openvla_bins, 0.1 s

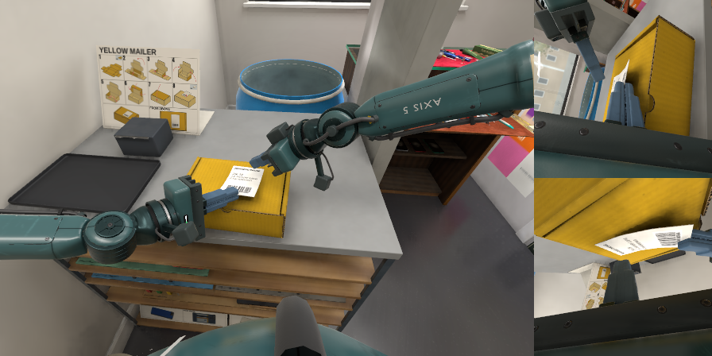R -23 -35 516, -68 23 70, -48 59 -66, 0. L -72 33 473, 74 -26 62, -5 90 43, 0. Base. Head 6 43. Camera 1299, 0 -73 -68

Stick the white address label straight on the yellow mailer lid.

124 132 133 128 128 128 2 128 129 129 126 128 128 1 128 128 128 128 128
